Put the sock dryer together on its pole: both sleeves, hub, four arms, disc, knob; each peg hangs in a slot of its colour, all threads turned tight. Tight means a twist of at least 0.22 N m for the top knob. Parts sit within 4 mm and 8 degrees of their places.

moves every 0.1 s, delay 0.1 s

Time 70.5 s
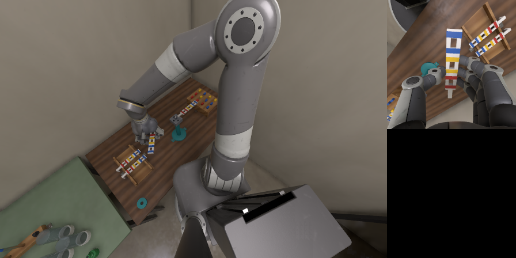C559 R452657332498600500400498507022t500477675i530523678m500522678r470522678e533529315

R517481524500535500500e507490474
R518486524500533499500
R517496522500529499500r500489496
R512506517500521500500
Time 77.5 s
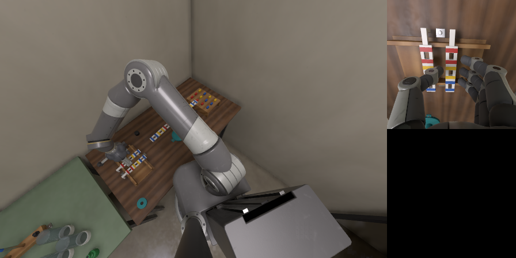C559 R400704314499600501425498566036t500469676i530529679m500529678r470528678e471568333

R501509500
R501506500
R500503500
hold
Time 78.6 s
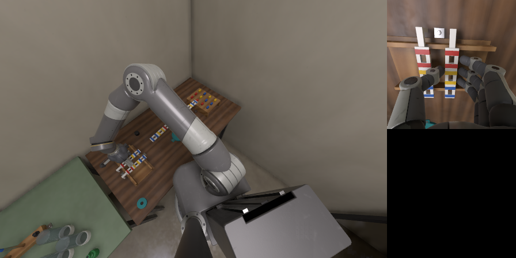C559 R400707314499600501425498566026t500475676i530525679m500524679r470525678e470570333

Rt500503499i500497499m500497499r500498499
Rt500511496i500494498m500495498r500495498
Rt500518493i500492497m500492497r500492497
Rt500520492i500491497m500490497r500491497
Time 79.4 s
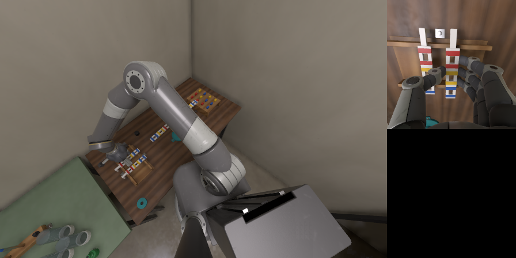C559 R400700314498600502424498565022t500477675i530522678m500523678r470523678e473565332

R504451505500488500500e525477502
R509447512500483499500e531474502
R516448519500479499500e537474504
R524453527500478499500
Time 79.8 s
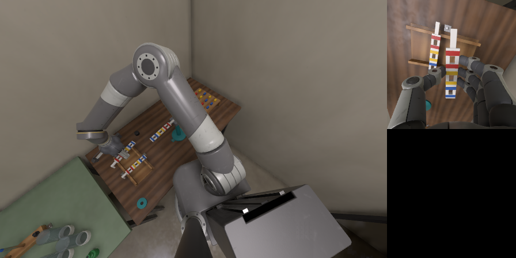C559 R404678318498600502410497544022t500477675i530522678m500523678r470523678e487554333

R529460535499477499500
R533467539499476499500
R535473542500475499500
R537477543500474499500e543491508
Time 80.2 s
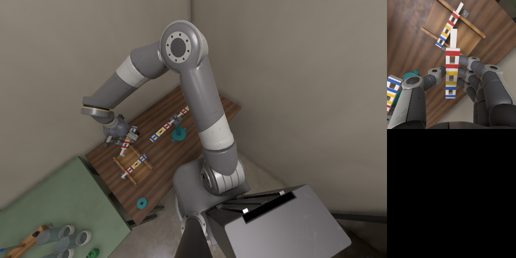C559 R418663334497600501400497509022t500477675i530522678m500523678r470523678e506545335

R537478544500474499500e542495508
R537478544500474499500
R537478543500475499500
R537478544500475499500
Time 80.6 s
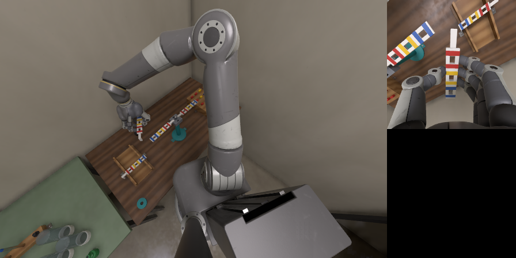C559 R434653353497600500405497470022t500477675i530522678m500523678r470523678e525543337

R538479544500476499500
R538481545500477499500e531503504
R536486543500479499500e527506506
R534494541500482499500e522507507
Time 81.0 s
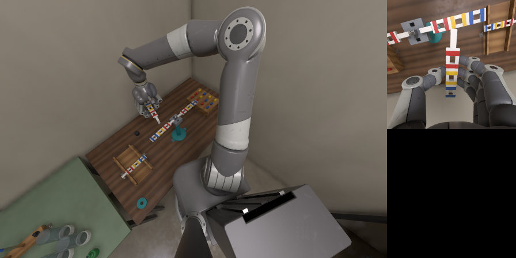C559 R451644372497600499421497439022t500477675i530522678m500523678r470523678e539543338

R527506533500485499500
R518520522500489499500
R509526510500493499500
R503522504
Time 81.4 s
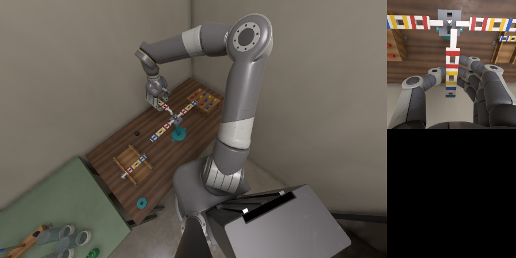C559 R459651383498600498433497426022t500477675i530522678m500523678r470523678e544548343

R500514500501499500500
Rm500489496
hold
hold
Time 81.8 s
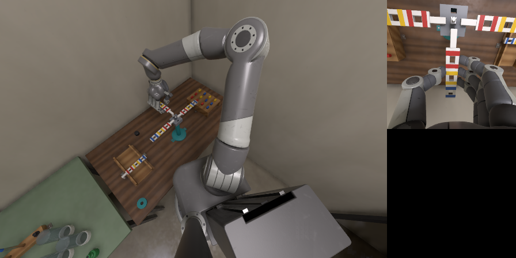C559 R459655383498600498434498425022t500477675i530522678m500522678r470523678e543549344

hold
R501502501500501501500
R501505501500501502500
R501505500
R501505500
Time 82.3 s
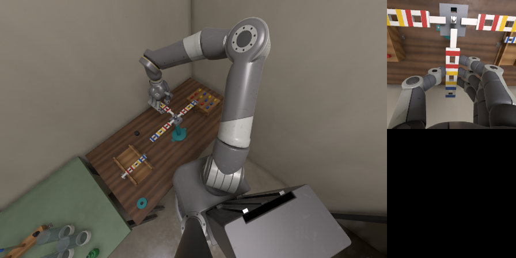C559 R459656383497600498433497425022t500477675i530522678m500522678r470523678e544550344

R500505500
R500505500
R500506500
R500508500
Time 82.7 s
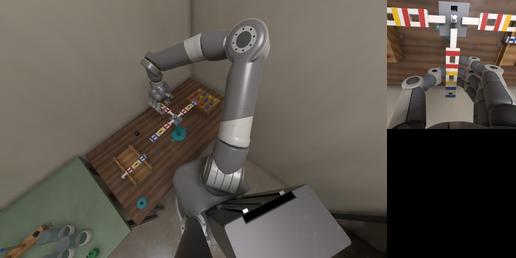C559 R460659383497600498433497426022t500477675i530522678m500522678r470523678e544551345

R500510500500500499500
R500510500499500499500
R500507500
R501504500
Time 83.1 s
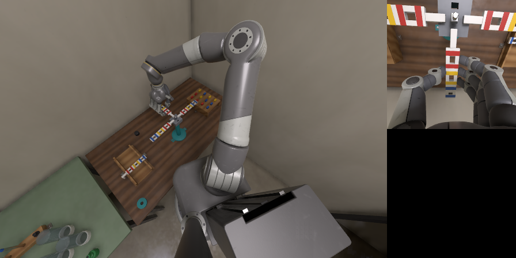C559 R460663383498600498433497425022t500477675i530522678m500522678r470523678e543553347

Re502503502
hold
hold
hold
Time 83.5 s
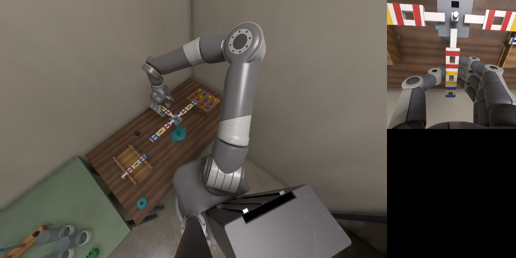C559 R460663383498600498433497426022t500477675i530522678m500522678r470523678e543553348

Rt500514495i500493498m500492498r500492498
Rt500505498i500497499m500497499r500497499
Rt500499500i500501500m500501500r500501500
Rt500498500i500502500m500502500r500502500
Rt500497500i500503500m500503500r500503500
Rt500496500i500504500m500504500r500504500
Rt500495500i500504500m500504500r500504500
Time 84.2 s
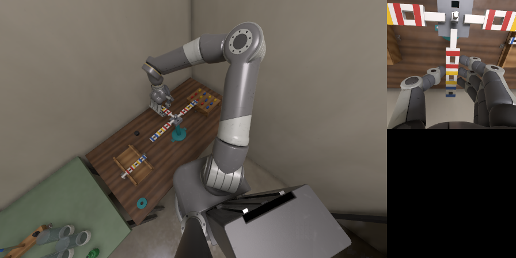C559 R460663383498600498433497426029t500473676i530526678m500526678r470526678e544553348

Rr500502500
hold
hold
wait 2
R500488500
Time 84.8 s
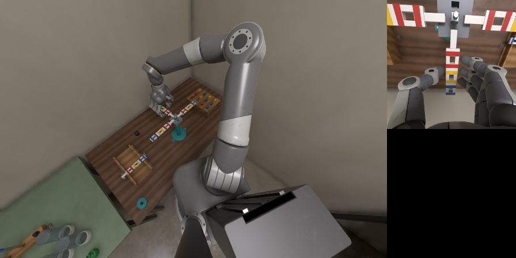C559 R460663383498600498433497426036t500469676i530529678m500529678r470528678e544553348

R498476498
R492473486500505500500
R484479472500512500500
R474490459500517499500
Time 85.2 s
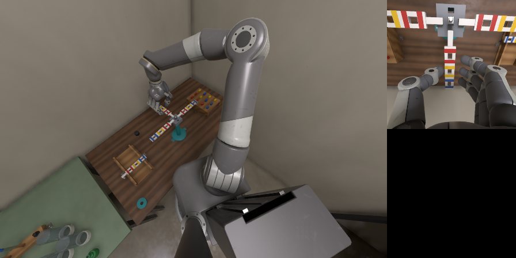C559 R457654379497600498429497430036t500469676i530528678m500529678r470528678e542547341

R469502450500521499500e478489490
R467509446500524500500
R469511447500525500500
R469512447500527500500
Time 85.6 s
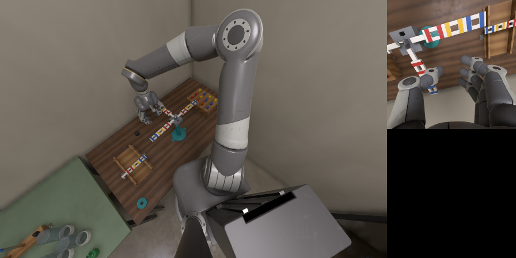C559 R444655357498600499410498457036t500469676i530529678m500529678r470528678e530542337

R468513446499528501500
R468512447499528501500e466498491
R469512448500528501500e463500490
R468514447500528501500
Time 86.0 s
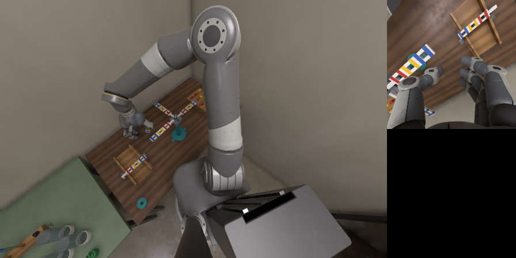C559 R430661334498600500400498498036t500469676i530529678m500529678r470528678e514541332

R468517448499528501500
R471525452499527500500
R475535458500525500500
R481544468500523501500e458520497
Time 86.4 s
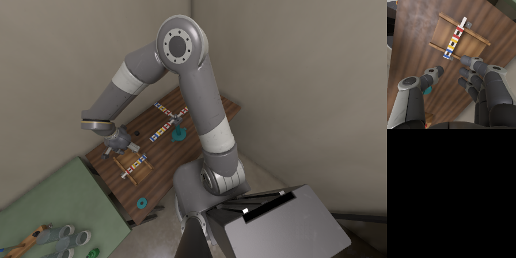C559 R416671312499600501408499539036t500469676i530529678m500529678r470528678e493545326

R488547480500520502500e465523501
R495544491499516501500
R498538497500512501500
R500529500500506501500
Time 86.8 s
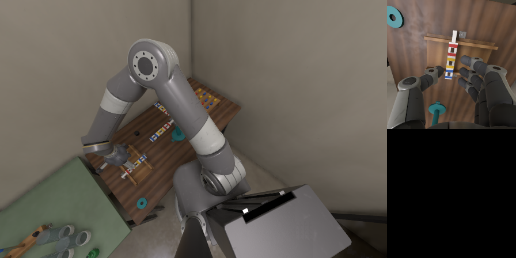C559 R412690304500600501422499563036t500469676i530529678m500529678r470528678e479555327

R501521501500502501500
R501510501
R500503500
hold
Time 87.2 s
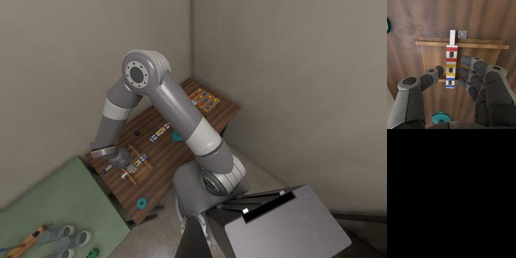C559 R412698303499600501425498566036t500469676i530529678m500529678r470528678e476557327

hold
R501503501
R501507500
R501512500
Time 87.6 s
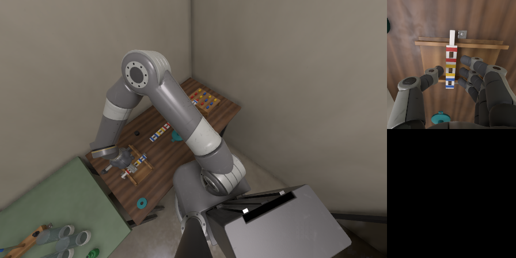C559 R412699304499600502425498566036t500469676i530529678m500529678r470528678e476558327

R500515500
R500515500
R500512500
R500509500
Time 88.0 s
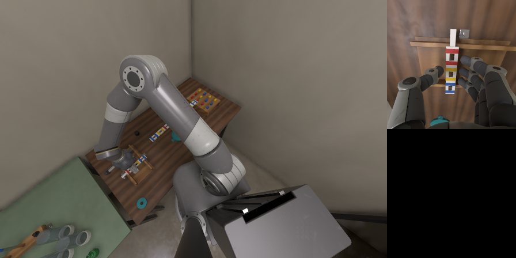C559 R412705304499600501425498566036t500469676i530529678m500529678r470528678e472562327

R500506501
hold
R500500500
hold
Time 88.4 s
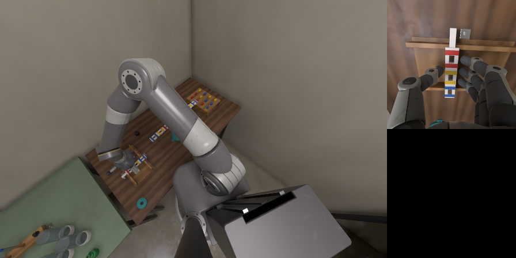C559 R412707304499600502425498566036t500469676i530529678m500529678r470528678e471563328

hold
Rt500504500i500495500m500495500r500495500
Rt500510500i500494500m500494500
Rt500506500r500495500
Rt500505500i500494500m500494500r500495500
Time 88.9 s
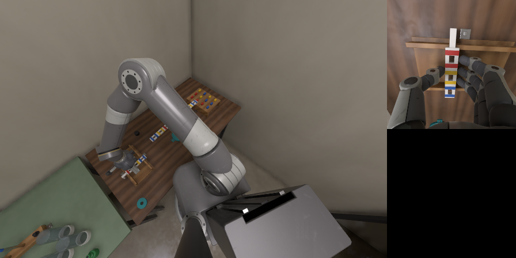C559 R412707304499600502425498566026t500475676i530524678m500524679r470524678e471563328

Rt500501500i500499500m500499500r500499500
Rt500507498i500496499m500496499r500496499
Rt500515494i500493497m500493497r500493497
Rt500520492i500490496m500490496r500490496
R500498500
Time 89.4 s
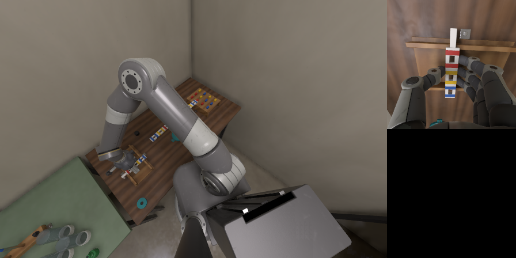C559 R412707304499600502425498566023t500476676i530522678m500522678r470523678e472563328

R500488500t500519493i500490497m500490497r500490497
R500476500
R501464500500504500500e520480500
R501455500500509500500
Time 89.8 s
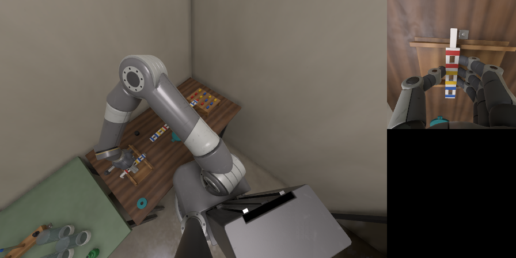C559 R412700304498600502426498567022t500477675i530522678m500522678r470522678e477557327

R500447501500513500500
R501441500499517500500
R507440503499519499500
R515443508500520499500
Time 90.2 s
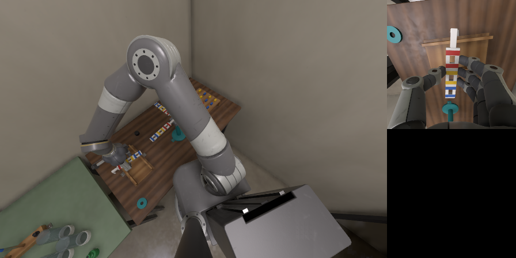C559 R412676304498600502442497581022t500477675i530522678m500522678r470523678e490543320

R526451514500521499500e543470480
R538460519499522499500e547472478
R547472524499523499500e546474471
R552482526500523499500e542477464
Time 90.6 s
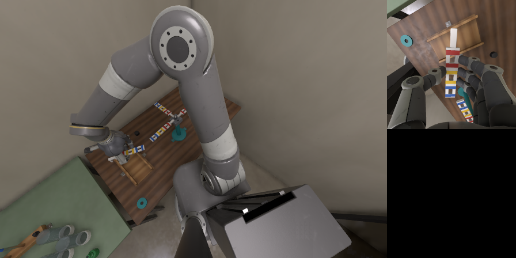C559 R425656311498600502471498596022t500477675i530522678m500522678r470523678e510529308

R554488527500524499500
R554491528499524499500
R555493528499523499500
R555493528500523499500
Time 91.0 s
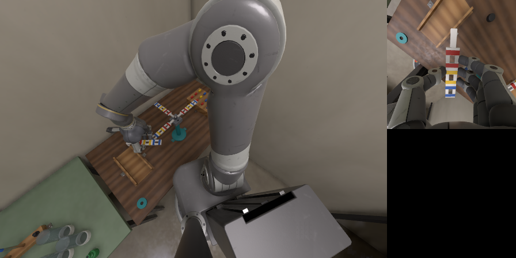C559 R449651323499600502506498600022t500477675i530522678m500522678r470523678e523522287

R555492528500523499500
R555492528500522499500
R555493528500521499500
R554494528500519499500
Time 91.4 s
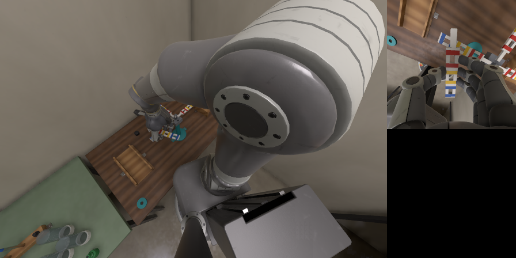C559 R473648335500600502539498592022t500477675i530522678m500522678r470523678e525522270

R551497526500517498500
R547501523500515498500
R537509519500512499500
R526516513500509499500
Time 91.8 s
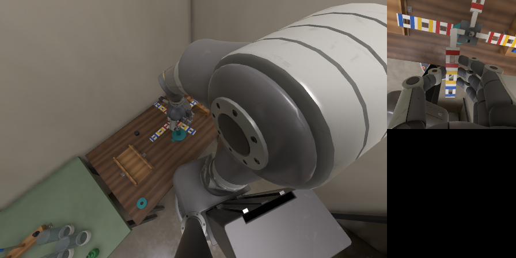C559 R494647346500600501561499579022t500477675i530522678m500522678r470523678e525522271

R514519507500505499500
R505517502
R500510500501500499500
hold
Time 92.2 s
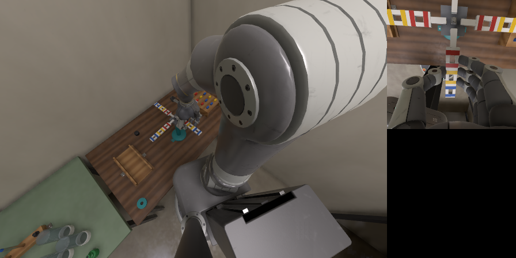C559 R499655348501600501566499575022t500477675i530522678m500522678r470523678e527521278

hold
hold
R500501499501500498500
R500503499501500497500
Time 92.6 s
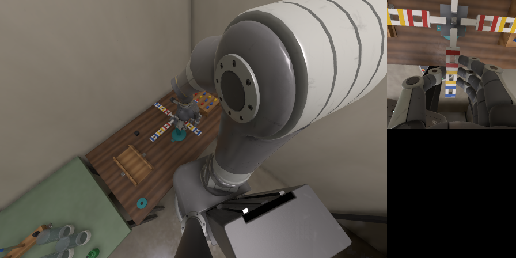C559 R499655348502600502566498575022t500477675i530522678m500522678r470523678e526521277

R500504499
R500504500500500499500
R500504500
R500505500
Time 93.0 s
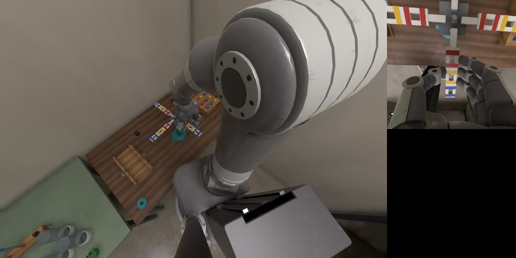C559 R499657348505600502566495575022t500477675i530522678m500522678r470523678e527521280

R500507500
R500509500501500501500
R500510500
R500509499
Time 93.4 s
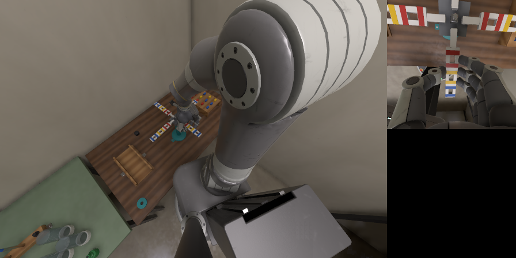C559 R499660348504600503566495575022t500477675i530522678m500522678r470523678e527522283

R500506500
R500504500
R500502500
hold
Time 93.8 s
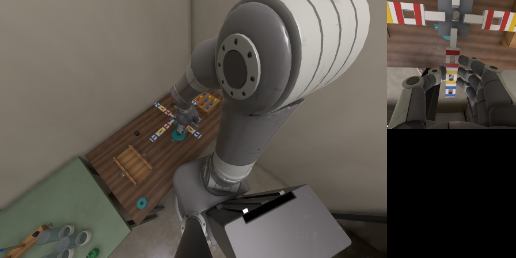C559 R499663348504600503566495575022t500477675i530522678m500522678r470523678e528522285

hold
Rt500515495i500494498r500494498
Rt500506500i500506503m500500501r500506503
Rt500480508i500543505m500520505r500544506
Rt500450507i500576495m500547505r500576495
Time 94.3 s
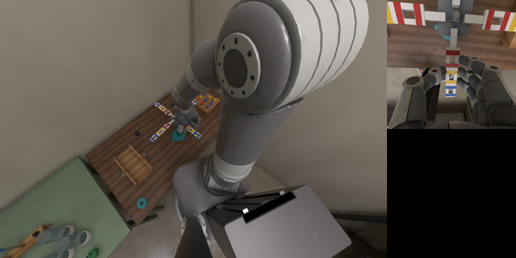C559 R499663348504600504566495575028t500476677i530532682m500527680r470533682e528522285

Rt500438502i500588479m500556500r500587479
Rt500447495i500563475m500543497r500562475
Rt500467492m500528494
Rt500486495i500514489m500514496r500514489
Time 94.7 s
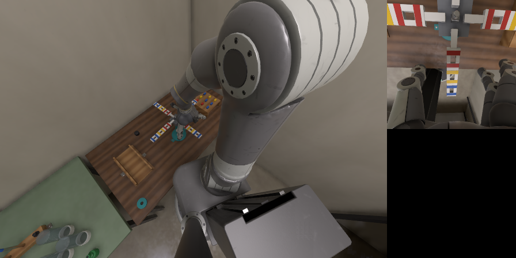C559 R499663348504600503566495575144t500415679i530619662m500583681r470619662e528522285

Rt500492496i500506495m500508497
R500498500t500500498m500499499r500503497
R501488500t500509498m500489499
R500476500t500510499
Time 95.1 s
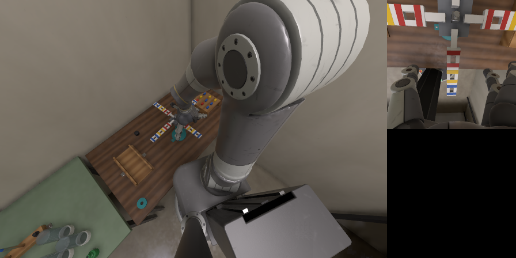C559 R499661348504600503566495575149t500413677i530624657m500585679r470622659e527522282

R496463496500499500500t500510499m500490499
R490458490500497500500t500508500m500489500e489502452
R478469475499496500500t500507500m500488500e490505454
R467486462499495500500t500506500m500488500e495506462
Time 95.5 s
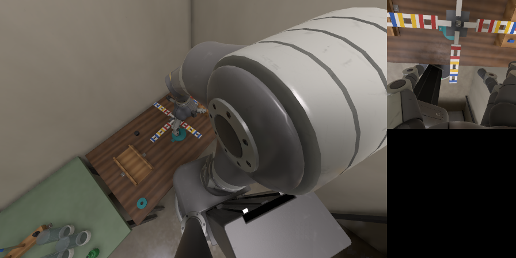C559 R494645343503600504563495578123t500424676i530624657m500571678r470621660e523523263

R462504455498494501500t500506500m500488500e500504475
R461516454498494501500t500507499m500488500
R462523455498494501500t500508499m500488500
R462525456498493501500t500508499m500488500e504497514
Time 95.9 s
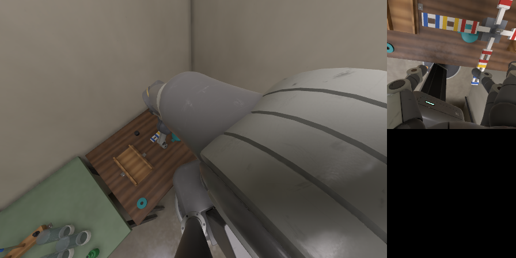C559 R477650323503600503556496583101t500432676i530624657m500556678r470621660e523524256

R463526455498493501500t500509500m500488497e504495527
R465525455499493502500t500509500m500489493e500495535
R472521463499494502500t500510500m500495497e497496535
R480516472498496502500t500510500m500497496
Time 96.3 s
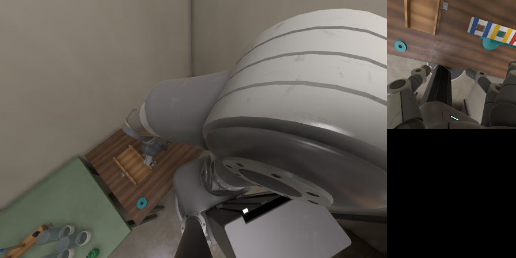C559 R463660305502600503547496588078t500441676i530624657m500543673r470621660e523522269

R483513477498497502500t500510500
R483512478499496501500t500511494m500499498e495502552
R482513475499496501500t500503500i500499501m500495499r500503497
R481516472499496501500t500501501i500501500m500501500
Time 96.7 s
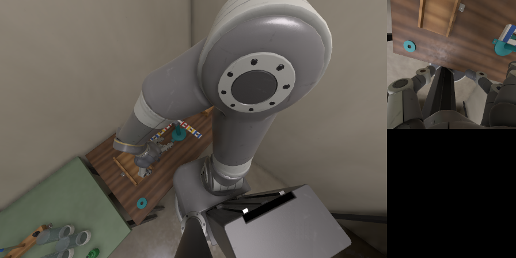C559 R455666294501600501542498591065t500452673i530624657m500541671r470621660e520523290

R481516471499496501500t500503500m500498499
R481516470499496501500t500511498i500496503m500491498r500501499
R482516468499496501500t500504498i500499500m500499500r500504496
R481517467500495501500t500505500i500499501m500494499r500502498
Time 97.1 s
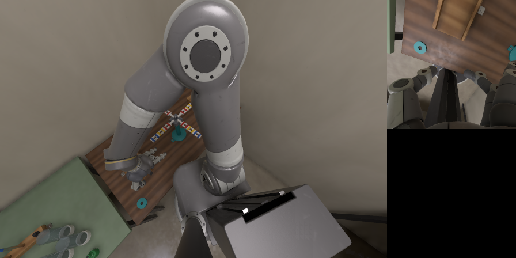C559 R447673281501600500537499593055t500457673i530619662m500535670r470620661e506528302

R481518466500495501500t500498496i500505495m500507501r500505495
R480521464499495501500t500499500i500505496m500501500r500504496
R479524462499495501500t500503499i500500499m500495499r500501499e455521499
R480529463499495501500t500499498i500505496m500503501r500505496
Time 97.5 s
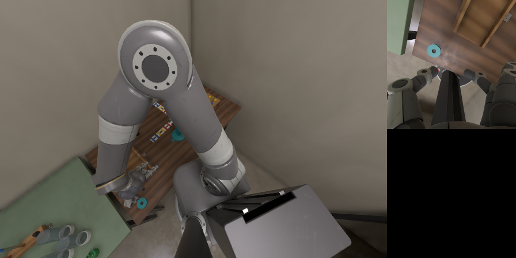C559 R438683265501600500529500596057t500457672i530620661m500537670r470619662e487537302

R482533466499496501500t500499497m500505501r500508493
R487535475499496501500i500505496r500508493
R492534485i500505496r500504496
R497528494500498502500i500502498
